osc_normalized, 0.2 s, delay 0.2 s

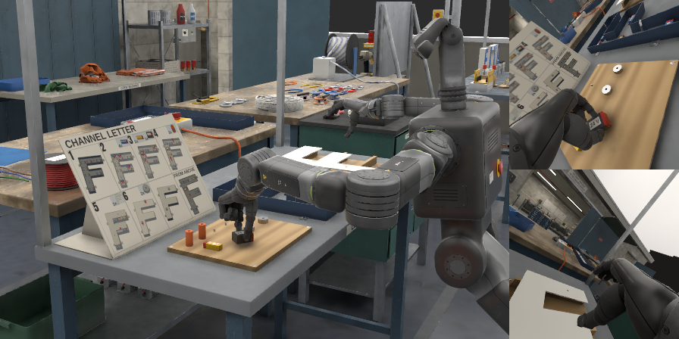R 489 -394 160, 60 -22 -77, 72 -26 64, 86, tips 15 -4 124, 21 98 125, 4 97 125, -12 98 122, -28 98 106. L 427 375 30, 4 -3 -100, -81 59 -5, 14, tips 15 -26 124, 15 -66 125, 6 -43 67, -10 -40 60, -21 -40 54. Base. Camera -293 1635 566, 46 -85 -25, -88 -48 1

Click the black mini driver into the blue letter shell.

[-0.002, -0.001, 0.001, -0.003, -0.002, 0.000, -0.80, 0.000, 0.000, 0.000, 0.000, 0.000, 0.000, 0.000, 0.000, 0.000, 0.000, 0.000, 0.000, 0.000, 0.000, 0.000, 0.099, -0.207, 0.087, -0.005, 0.004, 0.099, 1.00, 0.000, 0.000, 0.000, 0.000, 0.000, 0.000, 0.000, 0.000, -0.006, 0.000, 0.000, 0.000, 0.000, 0.000, 0.000, 0.000, 0.000, 0.000]
